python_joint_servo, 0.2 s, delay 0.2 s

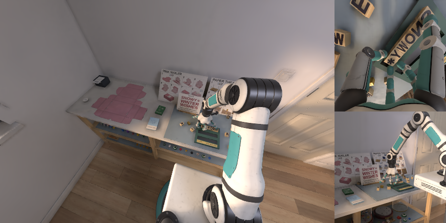R joints -11 39 107 -8 36 -145, 557 75 40, -2 -9 -100, -95 30 -1, 33, tips 0 -25 147, 100 -33 140, 15 21 147, -14 19 147, -105 -35 136. Torso joints 688. Base. Camera 15 210 828, 59 19 -78, 30 -95 0
arm.servo_j([-0.190, 0.678, 1.874, -0.142, 0.627, -2.529])
arm.gripper.move(0.033)
arm.move_thumb(0.000, -0.025, 0.147)
arm.move_index(0.100, -0.033, 0.140)
arm.move_middle(0.015, 0.021, 0.147)
arm.move_ring(-0.014, 0.019, 0.147)
arm.move_little(-0.105, -0.035, 0.136)
torso.move(0.688)
base.move(0.000, 0.000, 0.000)

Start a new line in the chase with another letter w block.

arm.servo_j([-0.193, 0.663, 1.878, -0.140, 0.638, -2.529])
arm.gripper.move(0.036)
arm.move_thumb(0.000, -0.026, 0.147)
arm.move_index(0.111, -0.036, 0.131)
arm.move_middle(0.016, 0.021, 0.147)
arm.move_ring(-0.015, 0.022, 0.147)
arm.move_little(-0.111, -0.036, 0.131)
